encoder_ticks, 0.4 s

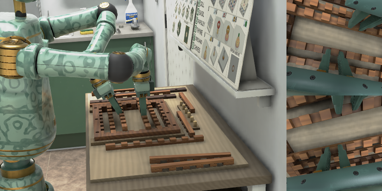R joints 92 15 -93 91 114 -100 -72, 478 -16 60, 1 3 -100, 0 100 3, 20. L joints 112 10 -119 128 84 -87 151, 390 26 60, 44 -3 -90, -1 -100 2, 20. Torso joints 304. Base. Camera 300 -1679 606, 10 95 -28, 99 -12 -5
3092,2220,989,3087,3344,906,1227,20,3322,2159,689,3500,3003,1061,3766,20,304,0,0,2048

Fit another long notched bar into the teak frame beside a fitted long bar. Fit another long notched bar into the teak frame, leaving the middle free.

3084,2207,978,3074,3330,905,1231,0,3305,2146,677,3485,2993,1059,3769,0,304,0,0,2048
